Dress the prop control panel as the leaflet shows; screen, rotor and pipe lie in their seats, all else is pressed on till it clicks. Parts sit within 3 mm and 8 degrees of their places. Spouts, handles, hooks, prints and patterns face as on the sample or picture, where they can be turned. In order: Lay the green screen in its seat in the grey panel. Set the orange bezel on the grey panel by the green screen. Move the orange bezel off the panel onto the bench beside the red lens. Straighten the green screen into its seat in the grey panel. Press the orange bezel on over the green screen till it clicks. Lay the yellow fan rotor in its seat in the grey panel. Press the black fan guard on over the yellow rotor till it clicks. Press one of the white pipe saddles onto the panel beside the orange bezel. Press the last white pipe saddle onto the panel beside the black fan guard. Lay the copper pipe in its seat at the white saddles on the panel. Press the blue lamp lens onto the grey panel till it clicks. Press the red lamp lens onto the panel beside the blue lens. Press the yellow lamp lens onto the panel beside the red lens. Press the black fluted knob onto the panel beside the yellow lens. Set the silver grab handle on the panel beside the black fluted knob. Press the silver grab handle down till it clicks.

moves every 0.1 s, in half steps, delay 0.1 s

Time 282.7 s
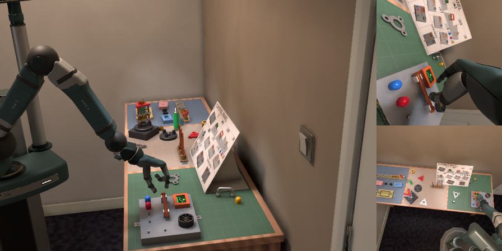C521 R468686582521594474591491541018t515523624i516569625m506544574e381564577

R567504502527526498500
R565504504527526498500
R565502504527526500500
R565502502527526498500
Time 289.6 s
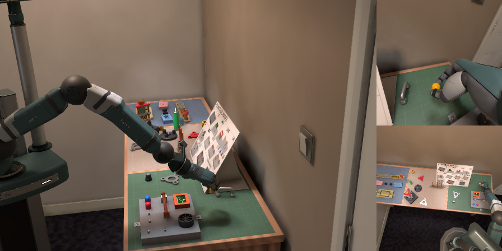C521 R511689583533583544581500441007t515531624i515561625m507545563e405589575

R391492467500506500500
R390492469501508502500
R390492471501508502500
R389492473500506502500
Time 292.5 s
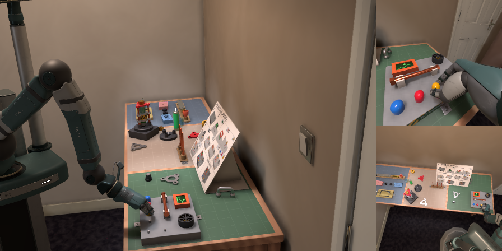C521 R456702569538583540573500432007t517532624i515561625m507545563e393574567

R502530500
R502538500
R502538500501500504500
hold
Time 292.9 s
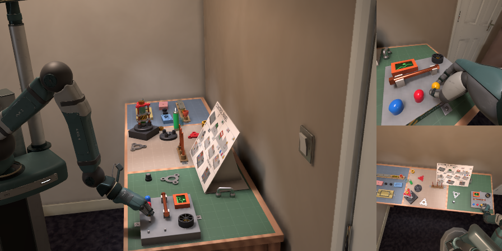C521 R456703568540582540573498431007t519531624i516560624m507545562e395576567

hold
R502524500
R502512500
R502502500
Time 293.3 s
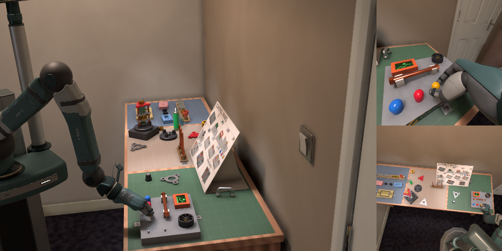C521 R455703568539582541573499431007t520531623i516560624m507545562e395576567

R502492500
R504492501
hold
hold
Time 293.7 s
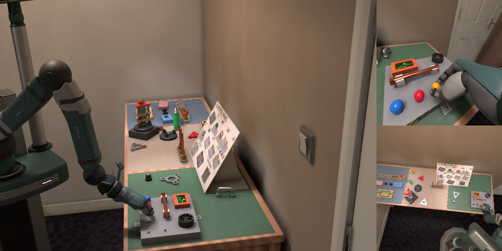C521 R456702569538583541573500431007t517531624i515561625m507545562e393574567

hold
Rt501516495i503484494
R502496499t501500500i500499500
Rt500498500i500502500
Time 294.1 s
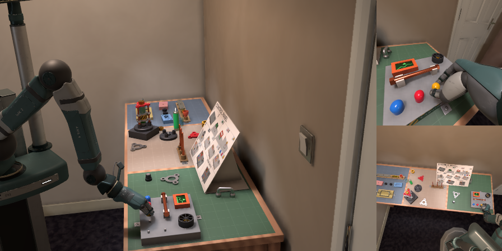C521 R456702569538583541573500431008t517530624i515561625m507545562e393574567

R502496500t500496500i500504500
Rt500495500i500507500m500500502
Rt500495500m500497504
Rt499497500m500499508
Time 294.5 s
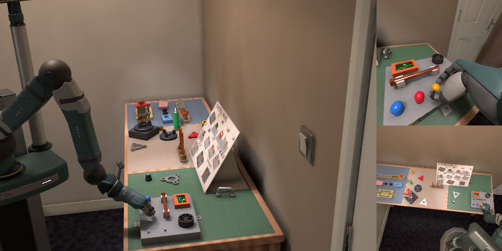C521 R456702569538583541573500431016t517525624i515567625m507545563e393574567

Rt499499500m500498508
Rm500500506
Rm500500502
Rm499501502
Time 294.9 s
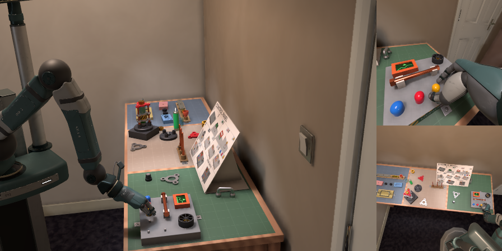C521 R456702569538583541573500431018t516523624i515569625m506543573e393574567

Rt499501500
hold
R500486500m500500501
R500462500
R501438506496496499500
R503422519492488500500
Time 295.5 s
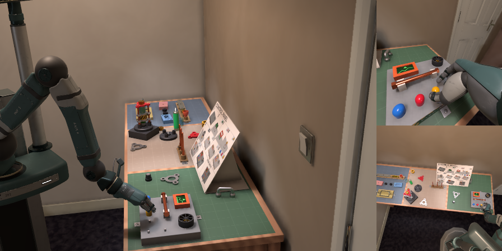C521 R456697569538583541573500432017t515524624i515570625m506543574e390571567

R508432535485478502500
R512460544481472503500
R511486548479468503500
R510498552479468501500
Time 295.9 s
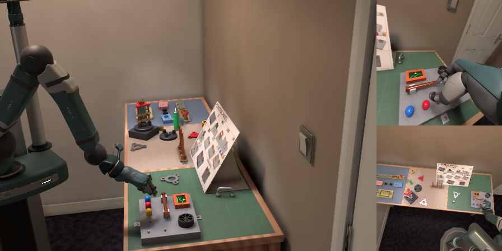C521 R457686575531588536583494444017t515524624i515570625m506543574e379563571

R510500552477468501500
R507500553477468501500
R505500553480468499500
R505500553480468499500
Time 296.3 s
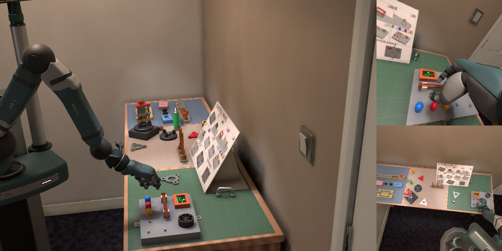C521 R459686585523593528593487466017t515524624i515570625m506543574e379563575

R503502554478468499500
R503502554478468499500
R501500554480468497500
R501500554480468497500
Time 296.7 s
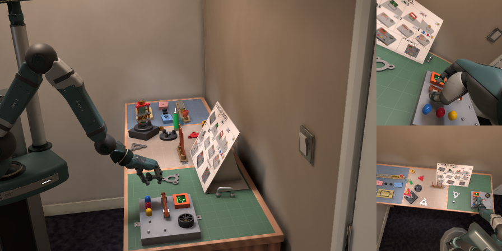C521 R459686595519597518598483491017t515524624i515570625m506543574e380563579

R499500553480468497500
R497502555478468497500
R495502554478468497500
R495502554481468495500
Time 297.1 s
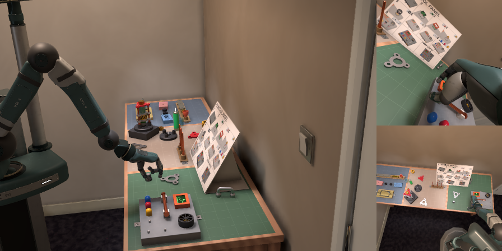C521 R459687605518598507597481516017t515524624i515570625m506543574e380564584

R495502554481468495500
R493502554481468495500
R491500553479468495500
R489500555479468493500
